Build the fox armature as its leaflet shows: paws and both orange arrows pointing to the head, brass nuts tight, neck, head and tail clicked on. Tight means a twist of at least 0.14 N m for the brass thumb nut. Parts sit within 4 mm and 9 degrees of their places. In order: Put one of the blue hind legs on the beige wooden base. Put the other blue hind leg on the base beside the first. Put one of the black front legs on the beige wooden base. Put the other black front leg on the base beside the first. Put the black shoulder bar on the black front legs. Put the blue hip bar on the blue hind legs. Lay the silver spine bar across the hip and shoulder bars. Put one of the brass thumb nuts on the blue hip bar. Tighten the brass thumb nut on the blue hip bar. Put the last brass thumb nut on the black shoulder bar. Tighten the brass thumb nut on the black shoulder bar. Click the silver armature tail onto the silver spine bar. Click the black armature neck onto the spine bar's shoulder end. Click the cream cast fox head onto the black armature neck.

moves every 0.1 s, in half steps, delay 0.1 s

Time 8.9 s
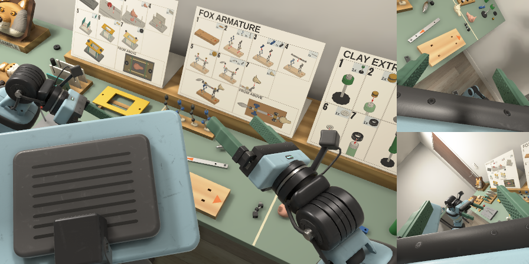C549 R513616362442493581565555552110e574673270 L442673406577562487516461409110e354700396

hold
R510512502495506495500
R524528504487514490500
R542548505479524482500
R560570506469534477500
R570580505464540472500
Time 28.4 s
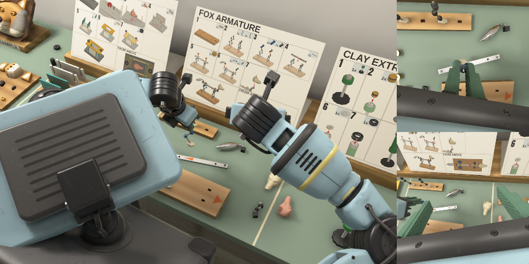C549 R532665410513571570598500481110e577652322 L485708439521594527576502436011e400674425

L457504418
L464516435498500500500
L475526455
L488526476
L497520491
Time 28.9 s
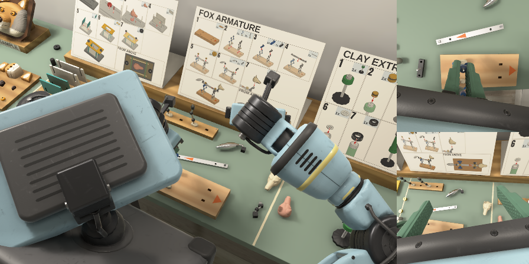C549 R532665410513571570598500481110e577652322 L476712421521594527576501436011e391677424

L500512498
hold
hold
L502502500500502502500
L502506500
L502508498
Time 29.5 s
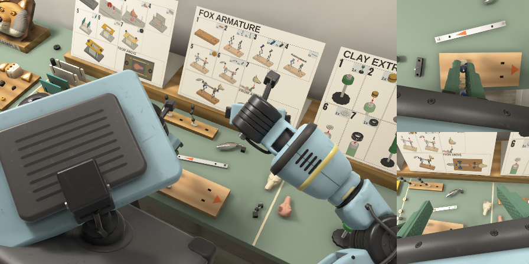C549 R532665410513571570598500481110e577652322 L476714421520594526576501435011e391679424

L500510498
L500510500e498498500
L500512500
L500514500
L500514500
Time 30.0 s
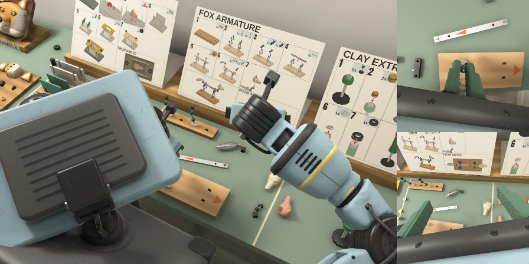C549 R532665410513571570598500481110e577652322 L476717421520594526576502435011e391679424

hold
L500504500
L500504500500500500500
hold
L500504500500500500517
L500502500
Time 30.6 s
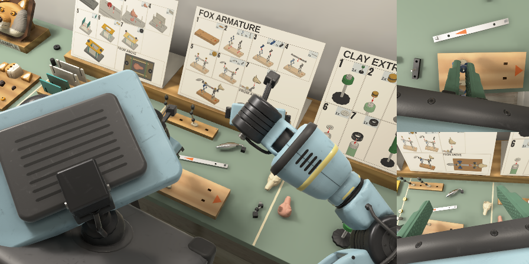C549 R532665410513571570598500481110e577652322 L476718421520594527576502435011e391680424

L500498502
hold
L500498500
hold
hold
L500480500500500500503
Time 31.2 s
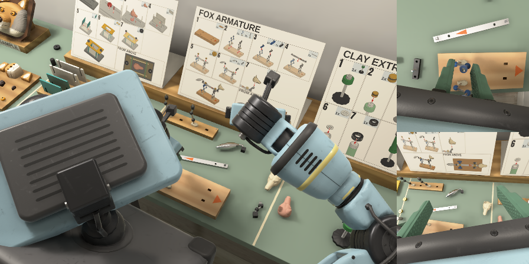C549 R532665410513571570598500481110e577652322 L476718421520594526576502435028e391680424

L499462506
L497460532500496500500
L492470562500492502500
L490482586500492502500
L488492595500490500500
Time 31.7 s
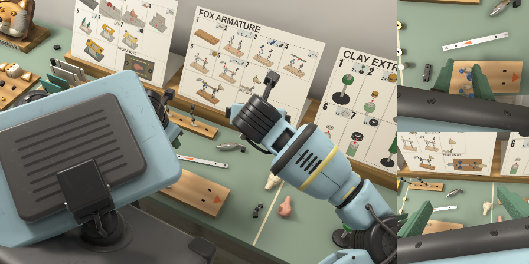C549 R532665410513571570598500481110e577652322 L475710430519594527578502438031e390676424

L488496597500490500500
L488496597500490500500
L488496597502488500500
L488496597502488500500
L490496598502490500500
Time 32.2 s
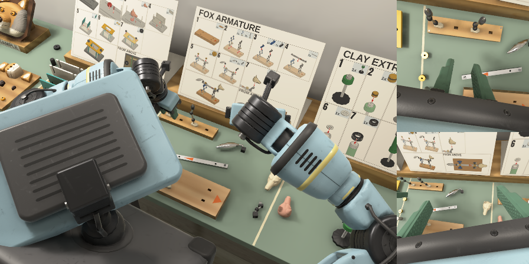C549 R532665410513571570598500481110e577652322 L471709457516595528584502446031e389675424

L490496596502490498500
L490498586500490498500
L492504572500492500500
L497514544
L499520516502498500500
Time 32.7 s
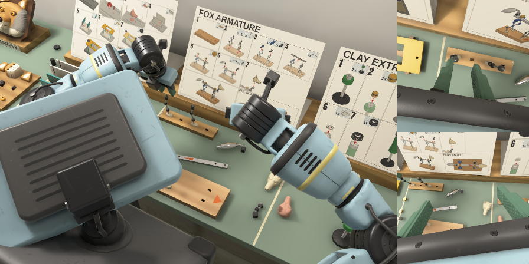C549 R532665410513571569598500481110e577652322 L468708480514595529588501453031e395673425

L501514504
hold
hold
hold
L493512503500498500500
L487524506500498498500e484504499
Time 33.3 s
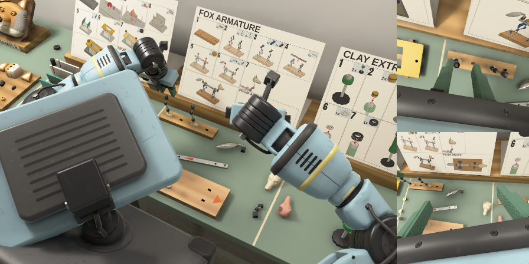C549 R532665410513571570598500481110e577652322 L468711481514595530589502454031e396674425

L489530504
L494528501
L498524500500498500500
L500514500
L500506500
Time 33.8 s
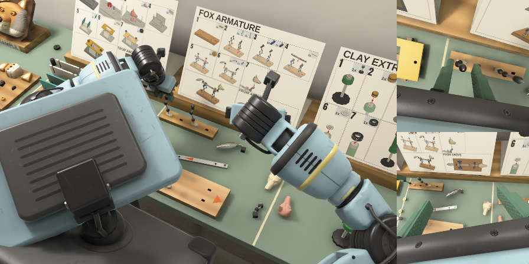C549 R532665410513571569598500481110e577652322 L466718482514594530589501455031e394676424

L500502500
hold
hold
L500500500500500500469
hold
hold
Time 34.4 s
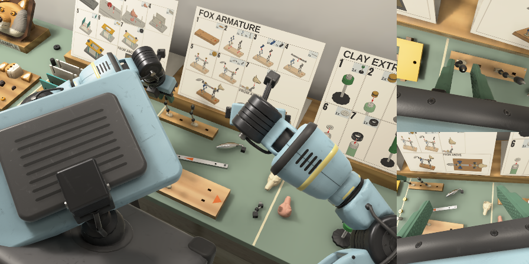C549 R532665410513571570598500481110e577652322 L466719482514594530589501455021e394677424

hold
hold
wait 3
L500486500
L500470498
L504458487
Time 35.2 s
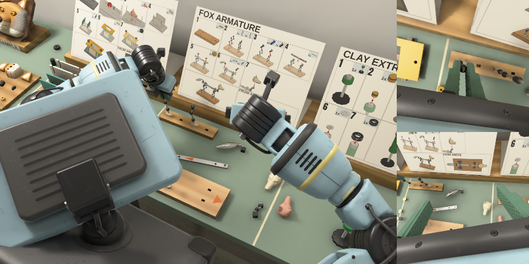C549 R532665410513571569598500481110e577652322 L466717482514594530590501455011e394676424

L511456471
L519468444
L530484418
L532496404
L532500402
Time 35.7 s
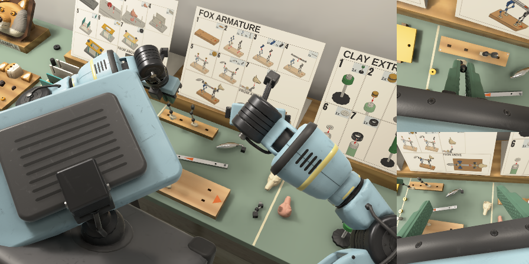C549 R532665410513571570598500481110e577652322 L471708467514594531590501456011e393673425

L534500402
L536500403
L534500402
L534500402
L532500404
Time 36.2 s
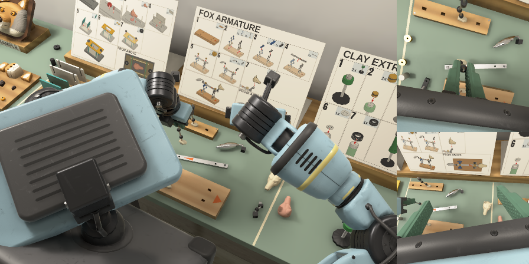C549 R532665410513571569598500481110e577652322 L481708441514594531590502456011e397674425

L532500404498500500500e545496497
L534500404
L534498404e556482493
L534500402498502500500e556472491
L534502404e559466487
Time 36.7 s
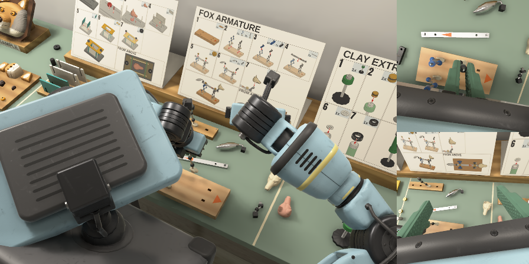C549 R532665410513571569598500481110e577652322 L491708414514594531590502456011e411673424

L528512415e553470486
L523520435e547488485
L512524462
L505522485
L501512496498500500500
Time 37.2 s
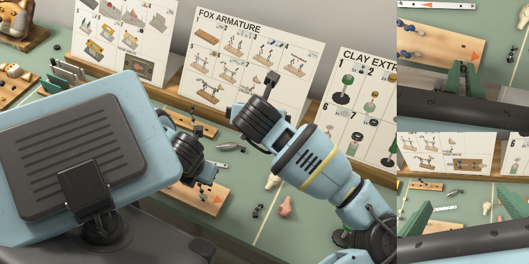C549 R532665410513571569598500481110e577652322 L497713397514594531589502455011e424668420

L500504500
hold
hold
L504502503502500500500
L506506503
L504508501
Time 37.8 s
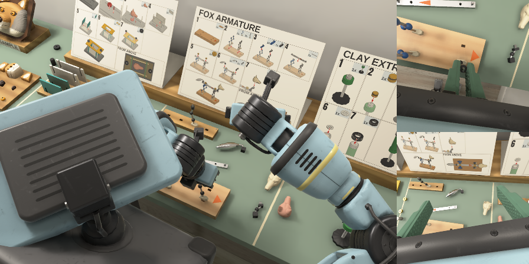C549 R532665410513571570598500481110e577652322 L497714397514594531589502455011e424669420

L500510500
L500512500
L498516500
L500522500500500502500
L500526502
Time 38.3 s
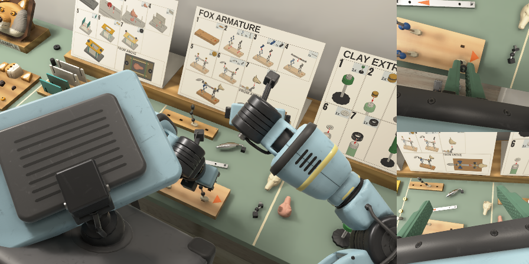C549 R532665410513571570598500481110e577652322 L497715397514594532590501455011e424670420

L500528502
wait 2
L498522500
L498520500
L498508500
L498496500
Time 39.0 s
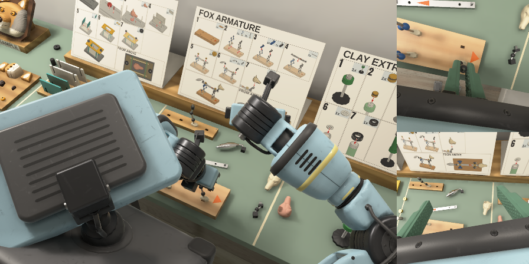C549 R532665410513571570598500481110e577652322 L498716397514593533590502455011e425670420

L500488500
L500482500
hold
hold
hold
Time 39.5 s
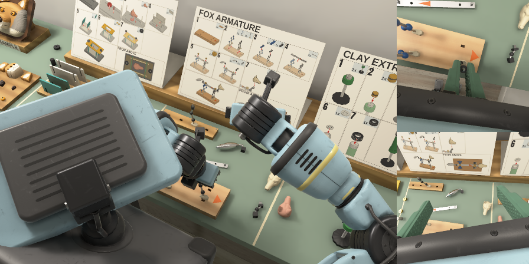C549 R532665410513571570598500481110e577652322 L497713397513594531589502455011e425669420

L500506502
L500510502502500500500
L500512500
L500510500
L500510500
L500514500
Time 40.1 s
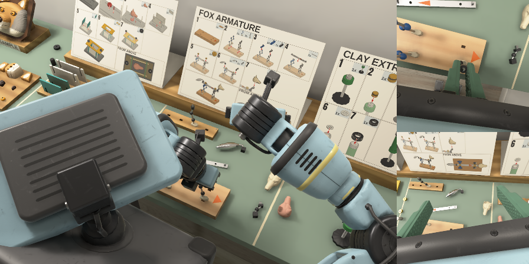C549 R532665410513571570598500481110e577652322 L497716397513594532589503455011e425670420

L500518500
L500518500
L500508500
hold
hold
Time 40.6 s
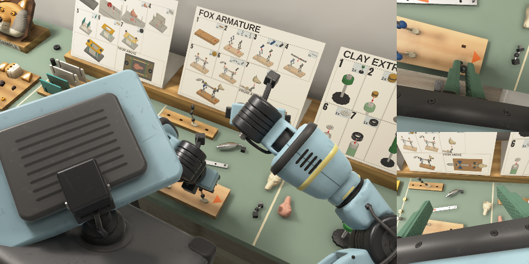C549 R532665410513571570598500481110e577652322 L497719397513594532589503455011e425672420

hold
L500500500500500500517
hold
hold
hold
hold
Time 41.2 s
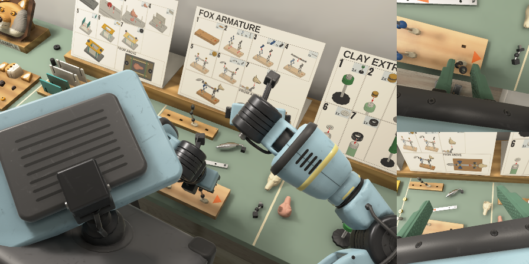C549 R532665410513571570598500481110e577652322 L497719397513594532589503455028e425672420

hold
hold
R513500492500504500500 L500480502500500500503
R531500483500508500500 L499458506
R547500475500512500500 L497450528500504502500
R555500473500514500500 L495456554500508502500
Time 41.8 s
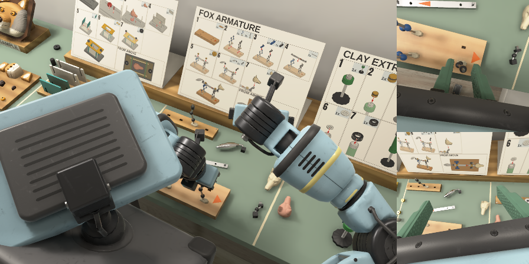C549 R535665408515571569598500478110e579652319 L497714398513594532589503455031e425670420

R549500474500512500500 L495472578500514500500
R540500478500510500500 L493492594498516500500
R527502486 L491498602500516500500e449500512
R515502492498504500500 L491498602500518500500e456498509
R507500497 L492498600500518500500e465502506
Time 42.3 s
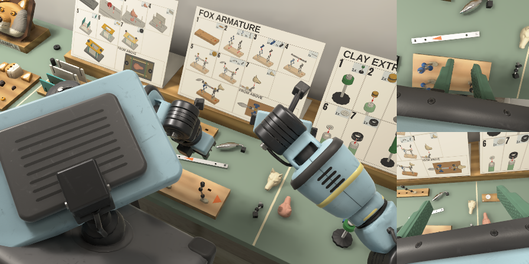C549 R547665402522570568595500469110e583654311 L495708419516594529583503444031e413667423

L492498600500518500500e473502504
L492498600502516500500
L492498600502516500500
L492500600500518500500
L492500600500518500500
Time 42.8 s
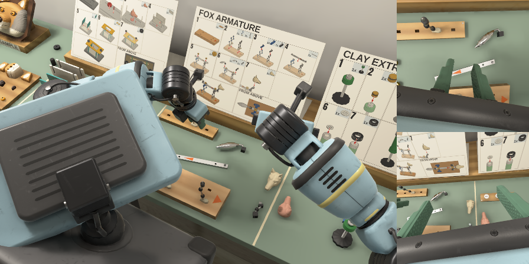C549 R548665402523571567595500467110e583654311 L492707447520595525573503431031e406667424

L493502590502516500500
L496504576502512498500
L496512546502508498500
L499520518
L501514504
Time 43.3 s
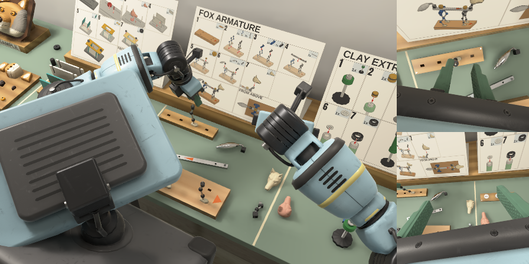C549 R548665402523571567595500467110e583654311 L490708469524595522563502422031e408668424

L502506500500500500500
hold
hold
L493512503
L487524508500498498500
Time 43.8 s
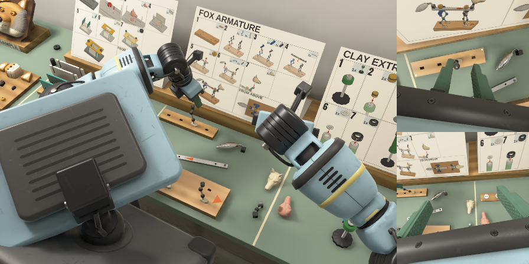C549 R548665402523571567595500467110e583654311 L490710469524595522563502422031e409669424

L489530506
L495530503
L498524500
L500514500
L500506500
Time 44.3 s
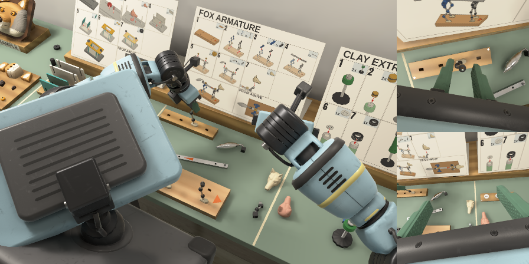C549 R548665402523571567595500467110e583654311 L488718471524594522563502423031e406673424

hold
hold
L500500500500500500469
hold
hold
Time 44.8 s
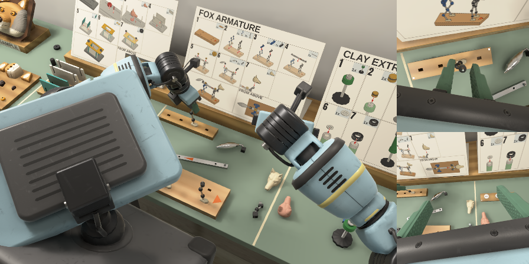C549 R548665402523571567595500467110e583654311 L488718471524594522563502423020e406674424

hold
hold
hold
L500486500
L500472498
L502454490
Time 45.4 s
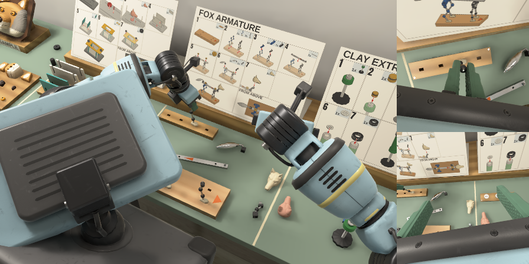C549 R548665402523571567595500467110e583654311 L488716471524594522563502423011e406673424

L504446478
L511460447
L518478418
L518492404
L519496400
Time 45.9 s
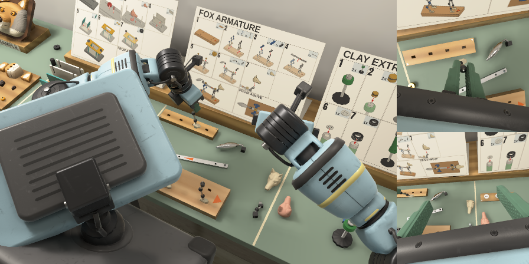C549 R548665402523571567595500468110e583654311 L491706457524594523563502423011e405668424

L519500398e508492499
L521502398
L521502400
L521504400
L521504400
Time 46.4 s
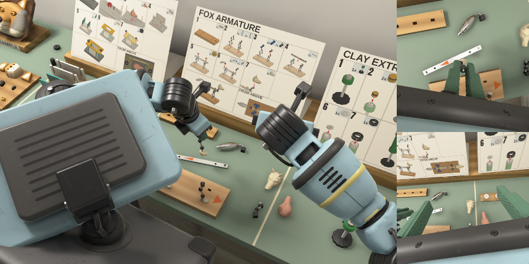C549 R548665401523571567595500467110e583654311 L497707429524594523563503423011e407667424

L518504402
L516512415
L513522435
L508524463
L502522486498502502500
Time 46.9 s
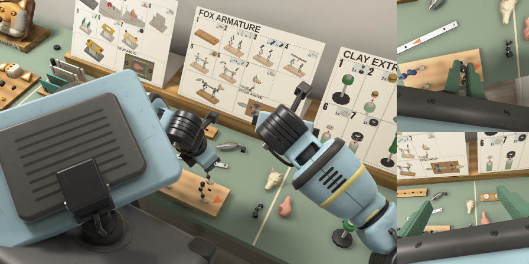C549 R548665401523571567595500467110e583654311 L502711407524594523563503423011e417668422

R500500500 L500514498
hold
hold
hold
L500506498
L502512498500498498500e498500502
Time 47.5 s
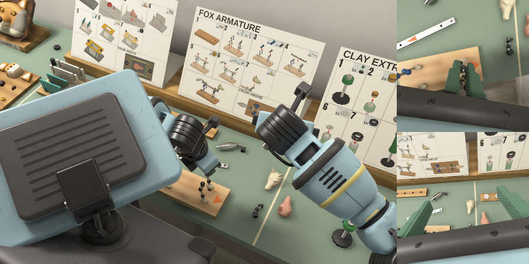C549 R548665401523571567595500468110e583654311 L502713406523595522563503422011e418670422

L502512498
L500508500
L500510500
L500516500
L500516500
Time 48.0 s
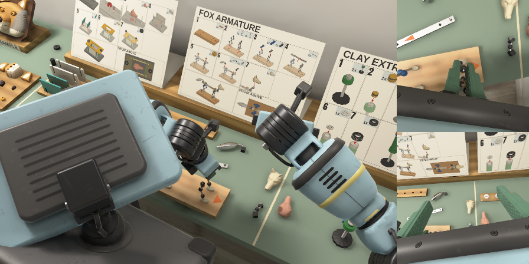C549 R548665401523571567595500467110e583654311 L502716406524594523564503423011e418671422

L500512500
L500506500
hold
hold
L500504500498500502517
L500500500
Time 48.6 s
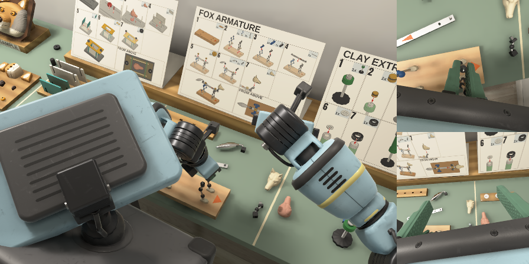C549 R548665401523571567595500468110e583654311 L502718406524594523563503423011e418672422

L502498500500500500500
hold
L500500500
hold
hold
hold
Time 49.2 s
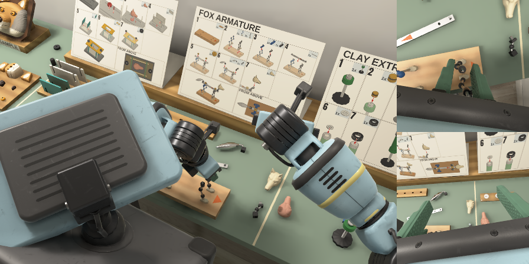C549 R548665401523571567595500467110e583654311 L502718406524594522563502423028e418672422

L500478500500500500504
L493456503
L469454513500498500500
L443464525500494502500
L421478536500492502500
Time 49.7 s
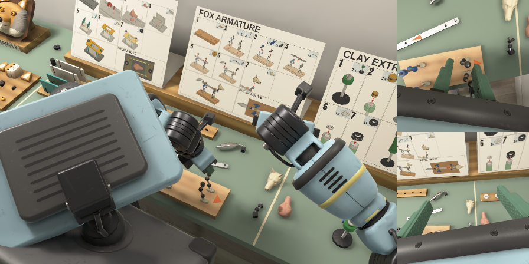C549 R548665401523571567595500467110e583654311 L498710408524595523564502424032e415669423

L408494542500490502500
L403508545500490502500e398502505
L406518543500490500500e399506498
L410532540500490500500e402518492
L417546537500492502500e409524487
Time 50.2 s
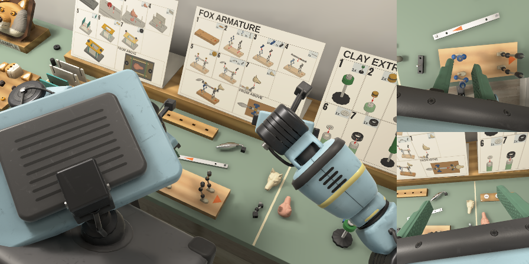C549 R548665401523571567595500468110e583654311 L472711419521595524571502430032e390668425

L423558534500492502500e416526482
L430566533500492502500e420528479
L437566528500492500500e431524476
L447558524500494500500e447524477
L469546513e472520485
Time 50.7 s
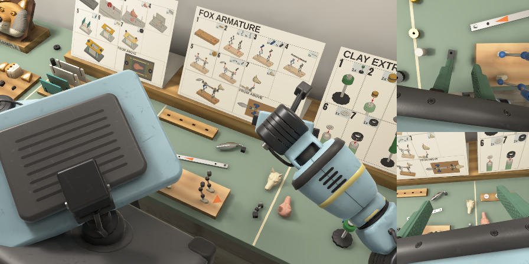C549 R548665401523571567595500468110e583654311 L452727427519595525576502435032e367675419

L489534506e489512494
L496518501
hold
hold
hold
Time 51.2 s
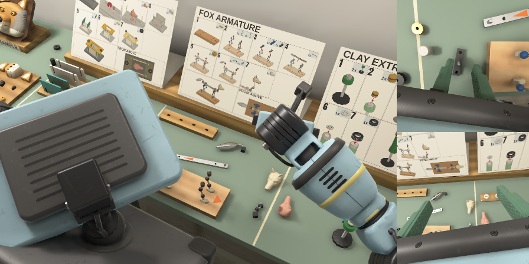C549 R548665401523571567595500467110e583654311 L449734429518595525577503436032e362679417

L497514506500498500500
L494528509500496500500
L495532505
L498530502
L500522500
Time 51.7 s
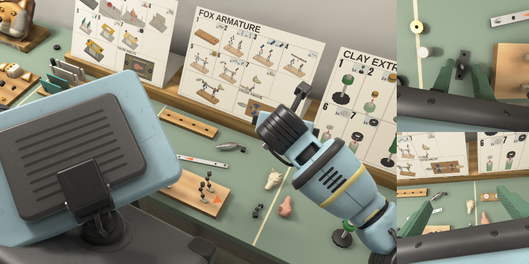C549 R548665402523571567595500468110e583654311 L448739430518595526578503437032e362681417

L500514500
L500508500
hold
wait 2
L500500500500500500468
hold
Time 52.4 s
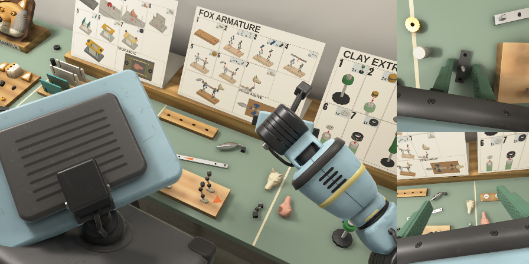C549 R548665401523571567595500467110e583654311 L448742430518595526578503437032e362682417

hold
hold
hold
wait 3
L502478500
L507456497500498500500
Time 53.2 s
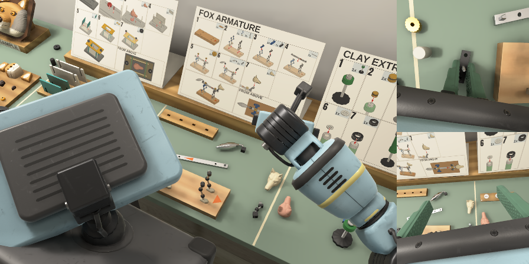C549 R548665401523571567595500467110e583654311 L448742430518595526578503437013e362682417

L520440487500496500500
L536430478500496500500e543470519
L549426472500496502500e557466526
L556424469500494502500e569468526
L556424467500494500500e576466521
